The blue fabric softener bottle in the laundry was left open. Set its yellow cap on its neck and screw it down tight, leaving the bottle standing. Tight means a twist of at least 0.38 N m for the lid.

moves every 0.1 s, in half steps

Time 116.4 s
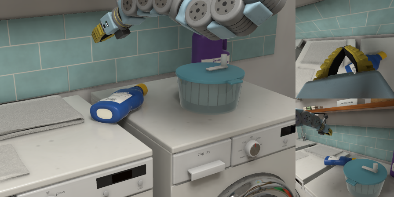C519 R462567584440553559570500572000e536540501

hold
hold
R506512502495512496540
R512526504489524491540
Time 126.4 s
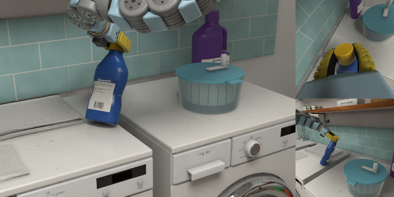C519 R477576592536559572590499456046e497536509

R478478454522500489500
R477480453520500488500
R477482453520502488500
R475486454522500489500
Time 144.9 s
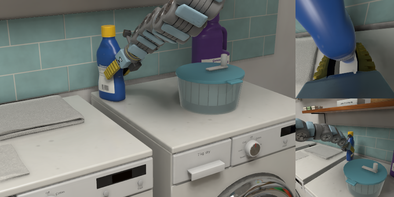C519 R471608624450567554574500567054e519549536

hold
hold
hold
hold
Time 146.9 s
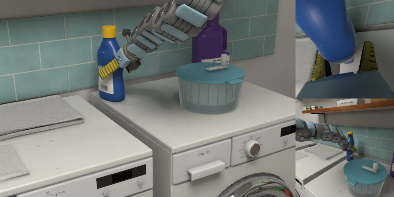C519 R471607624450567554573500568092e518549536

R504500495
R510498488
R520494475
R533488465
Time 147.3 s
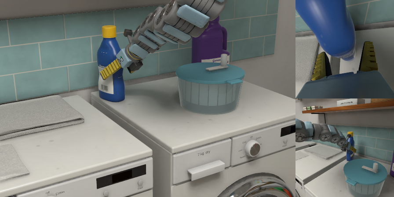C519 R473607621450568554573501568092e520549532

R542484457e522498448
R546482450e524494442
R547474448e525490440
R547468451e527488442
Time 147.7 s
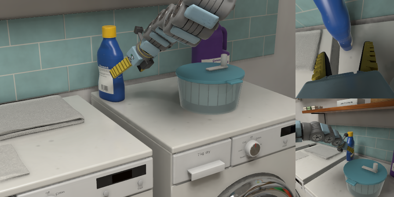C519 R481603612450568554573501568092e525547520

R545466454e526488446
R538466459e523486452
R532474464e519488461
R523478478e513490474
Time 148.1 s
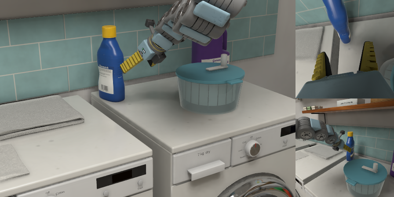C519 R492595601450567554573500568092e530544509

R513490484
hold
hold
hold
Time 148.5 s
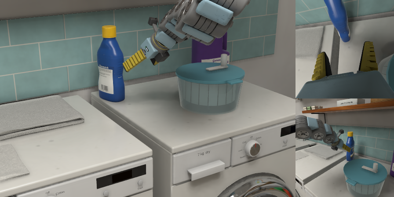C519 R493594599450567554573500568092e531544507

hold
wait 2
R502502501
hold
hold
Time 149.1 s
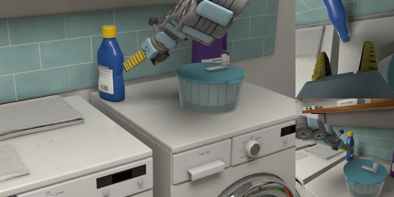C519 R493594599450567554574500568092e531544507

hold
hold
hold
hold
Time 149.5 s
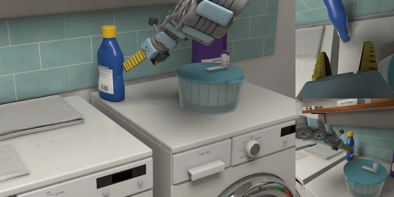C519 R493594599450567554573500568092e531544507

hold
hold
hold
hold
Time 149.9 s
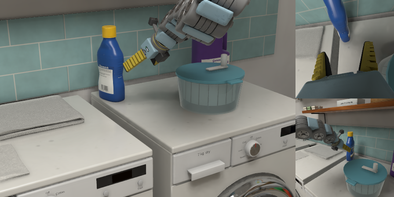C519 R493594599450567554573500568092e531544507

done
